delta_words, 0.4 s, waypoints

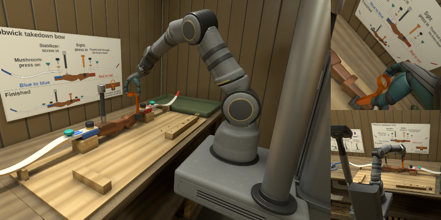R -155 200 914, 0 100 2, -86 -1 51, 58, tips 13 3 105, 20 73 105, 5 74 105. Base. Camera 388, 1 29 96, 100 -3 0

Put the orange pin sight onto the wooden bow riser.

R down 12 open 2t500499500i500501500m500501500
